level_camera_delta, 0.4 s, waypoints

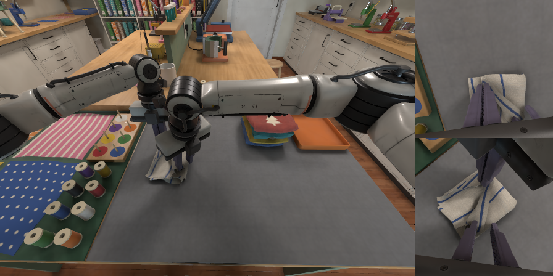R -74 401 284, -14 98 16, 76 0 65, 29. L -151 410 357, 1 99 -12, 100 -1 0, 2. Base. Head 0 46. Camera 1256, 0 72 70, 100 0 0

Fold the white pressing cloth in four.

R498500499500500500493 L500501500500500500498 B500500500 E500501
